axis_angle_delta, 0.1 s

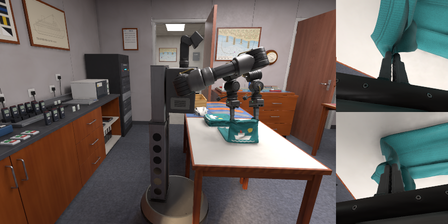R 384 -40 167, 10 -7 -99, -14 99 -8, 2. L 542 -12 166, 4 -28 -96, -15 95 -28, 5. Base. Camera 133 -1182 509, -15 95 -27, 99 16 0

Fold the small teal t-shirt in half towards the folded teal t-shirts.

right position: -0.2 -1.6 0.0; rotation: 0.02 0.25 -0.97 2.1; gripper: 0.4
left position: -0.1 -2.3 0.0; rotation: 0.00 0.00 -1.00 2.5; gripper: 0.3
base: 0.0 0.0 2.0
